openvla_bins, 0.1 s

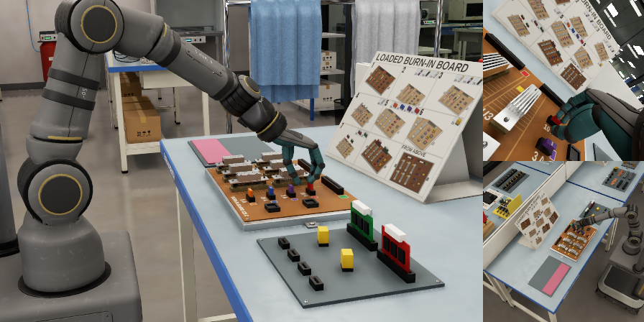R 126 35 1136, 14 95 26, 98 -17 8, 13, tips 12 26 104, 18 52 105, 4 51 104. Base. Camera 1185, -3 -96 -26

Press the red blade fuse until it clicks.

128 128 128 128 128 128 41 128 128 128 128 128 128 128 128 128 128 128 128
